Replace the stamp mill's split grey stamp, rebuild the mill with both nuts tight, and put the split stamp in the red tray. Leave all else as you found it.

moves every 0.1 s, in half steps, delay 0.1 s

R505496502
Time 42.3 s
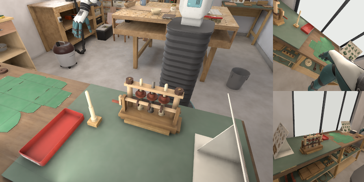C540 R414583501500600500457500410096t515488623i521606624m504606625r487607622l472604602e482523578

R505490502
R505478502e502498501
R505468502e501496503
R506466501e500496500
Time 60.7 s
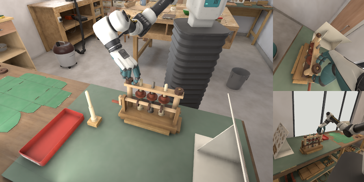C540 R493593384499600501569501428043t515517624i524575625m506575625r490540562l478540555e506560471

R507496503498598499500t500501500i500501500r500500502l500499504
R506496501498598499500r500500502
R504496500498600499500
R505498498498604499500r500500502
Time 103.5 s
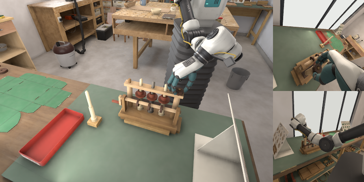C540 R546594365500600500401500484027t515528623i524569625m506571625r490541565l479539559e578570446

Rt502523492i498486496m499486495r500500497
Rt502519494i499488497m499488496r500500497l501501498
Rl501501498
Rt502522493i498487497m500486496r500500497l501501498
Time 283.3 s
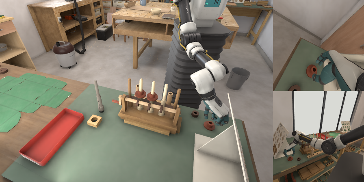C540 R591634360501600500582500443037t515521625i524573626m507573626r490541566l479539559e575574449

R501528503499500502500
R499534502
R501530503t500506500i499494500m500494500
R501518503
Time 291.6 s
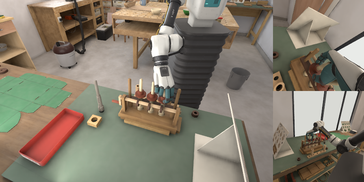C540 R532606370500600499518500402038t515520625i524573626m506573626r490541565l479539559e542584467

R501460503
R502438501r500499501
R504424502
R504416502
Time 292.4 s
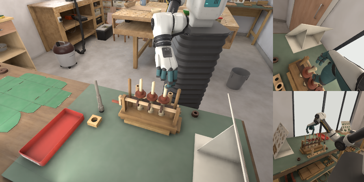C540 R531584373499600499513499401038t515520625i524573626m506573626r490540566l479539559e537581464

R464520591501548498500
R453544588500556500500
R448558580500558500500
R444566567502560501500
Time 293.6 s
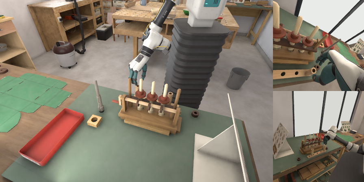C540 R504616409500600499424500434038t515520625i524573626m506573626r490540566l479539559e526589504

R502506501
hold
R502498501
hold
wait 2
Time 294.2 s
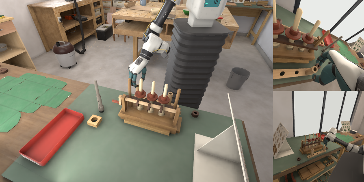C540 R504618410500600500424500435038t515520625i524573626m506573626r490540566l479539559e527589505

hold
R501496498
hold
hold
R503498499
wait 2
R502514501500502500500
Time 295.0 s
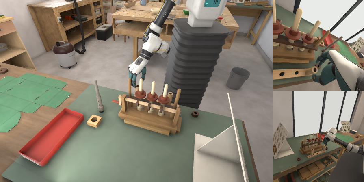C540 R503618409500600500424500435038t515520625i524573626m506573626r490540566l479539559e527589504

R502528501
R504536502
R504532502t500506500i500494500m500494500
R502518501
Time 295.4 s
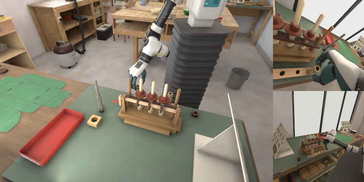C540 R504624410500600500424500435036t515521625i524572626m506572626r490540566l479539559e530591505

Rt500506500i500494500m500494500
Rt500505500i500494500m500495500
Rt500501500i500498500m500499500
Rt500505499i499496499m500497499r500500499
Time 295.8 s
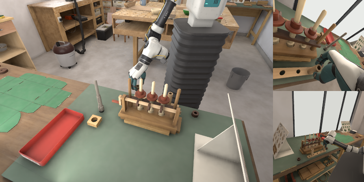C540 R503625410500600500424500435022t515528625i524565626m506565626r490540566l479539559e530591505

Rt501510497i499494498m500495498r500500497l500500498
Rt501514496i499493498m500493497
Ri499493498m500494498r500500497l501500497
Rt501511497r500500497
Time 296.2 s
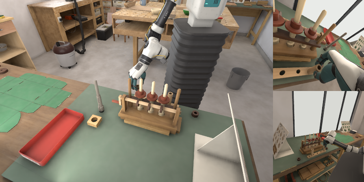C540 R503625410500600500424500435018t515530624i524564625m506563625r490540563l479539557e530591505

Rl501501498
Rr500500497l500500498
R503488499l500500498
R502468501r500501497l500500498
R502442496
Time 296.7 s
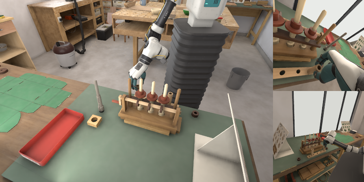C540 R503624410500600500424500435018t515530624i524564625m506563625r490540560l479540554e529590505

R499420493r500501497l500501498
R495404481
R488394467
R485388454r500501499l500501499
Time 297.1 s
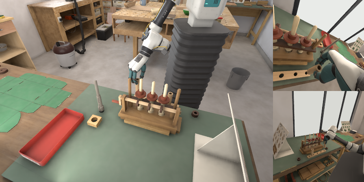C540 R503608407500600499424500435018t515530624i524564625m506563625r490541557l479541552e522586498

R483388449502500501500
R484386447
R484388447r499501499
R484396452
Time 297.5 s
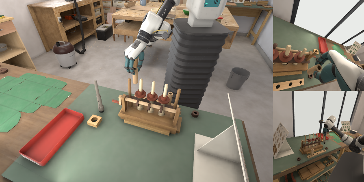C540 R499586397500600500424500435018t515530624i524564625m506563625r490542556l478541551e521580479

R483408453
R482430455
R483458458
R488486468
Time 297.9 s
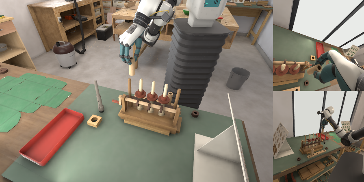C540 R495571387500600500424501435018t515530624i524564625m506563625r490542556l478542551e523572463

R495508482
R498514495
R502508501
hold
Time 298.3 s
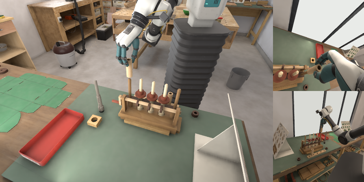C540 R493572384500600500424500435018t515530624i524564625m506563625r490542556l478542551e524572462

R503498503
hold
hold
hold
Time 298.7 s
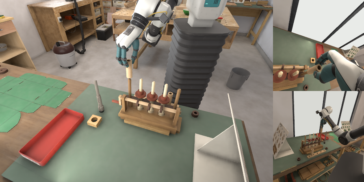C540 R493572384500600500424500435018t515530624i524564625m506563625r490542556l478542551e524572462

hold
hold
hold
R503494503
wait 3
R504502502499500502500
R504508500
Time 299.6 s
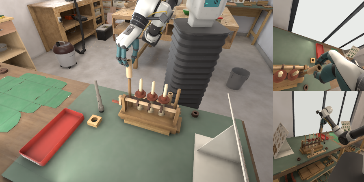C540 R493572384500600500424500435018t515530624i524564625m506563625r490542556l478542551e524573463

R504512500
R503512499
R502514501
R503514503
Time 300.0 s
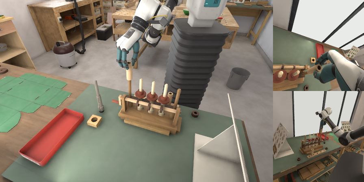C540 R493576384499600500424499435018t515530624i524564625m506563625r490542556l478542551e525574464

R503508503
hold
hold
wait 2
R504512502
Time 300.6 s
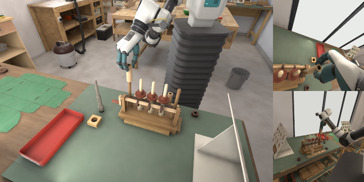C540 R493577384499600500424499435018t515530624i524564625m506563625r490542556l478542551e525575465

R504532502
R503552503
R501560503
R501564503
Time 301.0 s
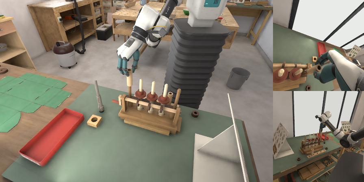C540 R493587384499600500424500435018t515530624i524564625m506563625r490542556l478542551e526578468

R502566501
R504560502
R504554502497500501500
R502540501
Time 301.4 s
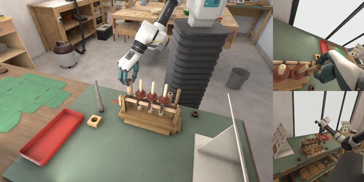C540 R493599384499600500424499435018t515530624i524563625m506563625r490542556l478542551e528582473

R502526501t501508498i500495499m500496499
R502510501500500500500t500503500i500498500m500499500
Rt500499500i500501500m500501500
Rt500497500i499503500m500503500
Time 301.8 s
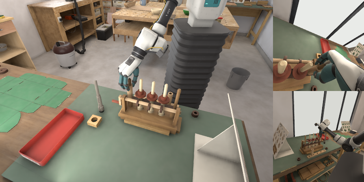C540 R493603384499600499424499435020t515529624i524564626m506564625r490542556l478542551e529583474

Rt500495500i500506500m500505500
Rt500492500i500508500m500509500r500500503l500499501
Rt500494500m500507500r500499504l501498505
Rr500498507l500499504
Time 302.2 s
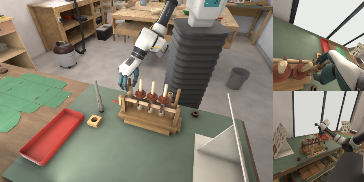C540 R493603384499600499424499435035t515522624i524572625m506572625r490542558l478540553e529583474

Rr500500504l500499503
Rr500500504l500500502
Rr500500502
Rr500500502l501500502
Rr500500502
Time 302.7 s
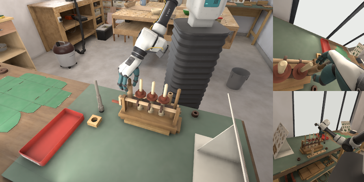C540 R493603384499600499424499435037t514521624i524573625m507573625r490541565l478540558e529583474

Rl500500502
Rr500499501l500500502
Rr500499501
R501486503
R501470503
R502448501
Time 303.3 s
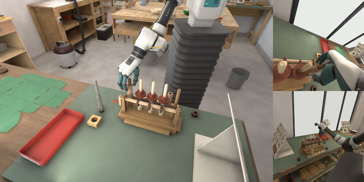C540 R493601384499600500424499435037t514521624i524573625m507573625r490540566l478540559e528582474

R504430502
R505420502
R507416505500498500500
R526434516500486500500
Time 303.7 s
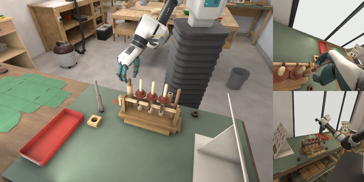C540 R494585384499600499425499434037t514521624i524573625m506573625r490540566l478540559e526579469

R557464534500470500500
R585500546502456501500
R596524544502448501500
R599544534501442498500
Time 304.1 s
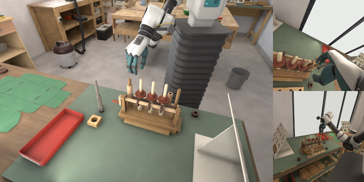C540 R507585391498600499444499417037t514521624i524573625m506573625r490540566l478540559e526583478

R598556521501440498500
R594562510501440498500
R592566503501440498500
R592568503501440498500
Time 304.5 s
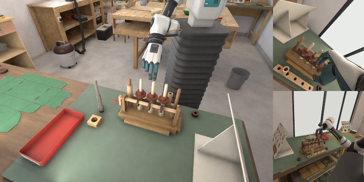C540 R526597394499600500482500402037t514521624i524573625m506573625r490540566l478540559e533589487

R592568503500440500500
R583566504500446500500
R571562503500454500500
R548554501501470498500
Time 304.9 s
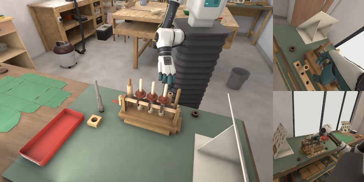C540 R542611394499600500519500402037t514521624i524573625m506573625r490540566l478540559e545594490

R526544500501484498500
R511528500498494499500
R504512502
hold
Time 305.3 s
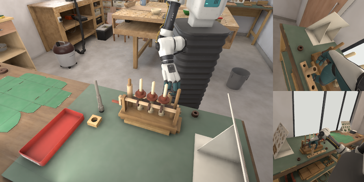C540 R546618394500600499527500404037t514521624i524573625m506573625r490540566l478540559e547595492

hold
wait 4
R503498499
hold
hold
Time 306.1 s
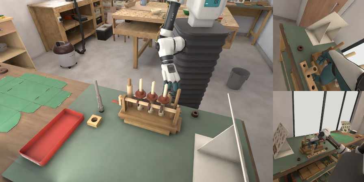C540 R546618394500600499526499404037t514521624i524573625m506573625r490540566l478540559e547595492

hold
R502512501
R502528501502500501500
R502536501
R502532501t501505500i500495500m500495500
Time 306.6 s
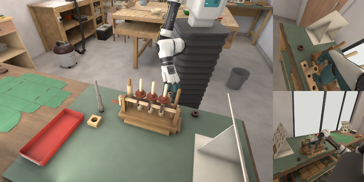C540 R546622394500600500526500404037t514521624i524573625m506573625r490540566l478540559e548596492

R502518501
R502506501i500495500m500495500
Rt500504500i500495500m500495500
Ri500495500m500495500
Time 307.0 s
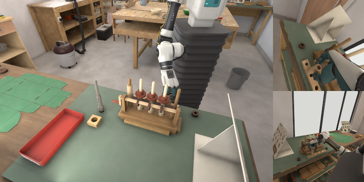C540 R546625394500600500526500404027t515525624i524568625m506568625r490540566l478540559e549596493

R502496501t500503500
Rt499500500i500499500m500499500
Rt500505499i500497499m500498499r500500499l501500499
Rt501509498i499496499m500497499r500500497l501500497
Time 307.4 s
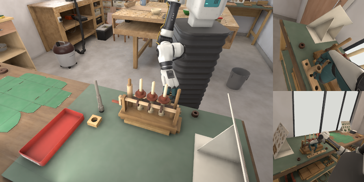C540 R546625394500600500526500404022t515527624i524564626m506564625r490540566l478540559e549596493

Rt501505499i499498499m500498499
Rt501505499i499497499m500497499r500500497
Rt501506499i500496499m500496499r500500497l500500498
Rt500507498i500495499l501500498
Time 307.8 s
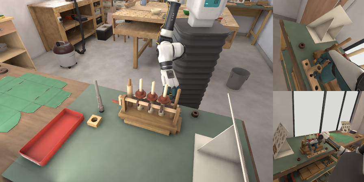C540 R546625394500600500526500404020t515529624i523563625m507563625r490540562l479540556e549596493

Rt500508498r500500497l501501498
Rt500509498m499495498r500501497l501501498
Rl500500498
R502486501t501509498r500501497l500500498
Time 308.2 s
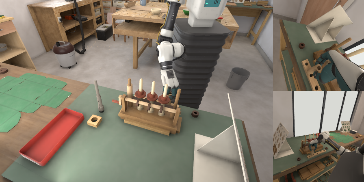C540 R545625394500600500526500404019t515529624i524562625m506563625r490541559l479541554e549596493

R502468501
R502442496
R501420492t501508498m500496499r500501499l500501499
R500402480
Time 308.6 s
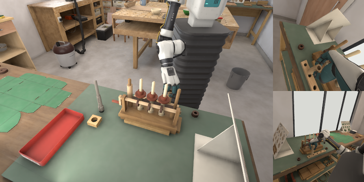C540 R545618394499600500526500404019t515529624i524562625m506563625r490541557l479540552e547595490

R498394464
R496388450r499501499l500501499
R494386443
R494388445t501507498
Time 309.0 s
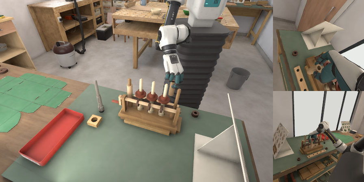C540 R544597386500600500526500404019t515529624i524562625m506563625r490542556l478542551e545589473

R495388447
R497394446l500500501
R501410448
R506434450t500509498m500495498
